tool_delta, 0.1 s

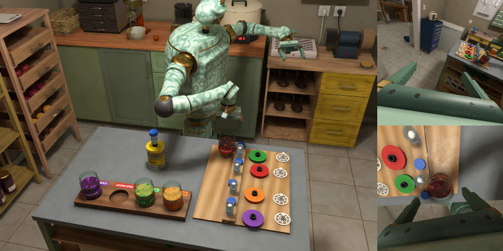R 150 967 1318, 0 100 -1, -100 0 6, 103. L 579 859 1863, 13 34 -93, -99 -1 -14, 110. Base. Camera 1125, -2 58 82, 100 3 0

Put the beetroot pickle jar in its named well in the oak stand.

R500500506 B500500500
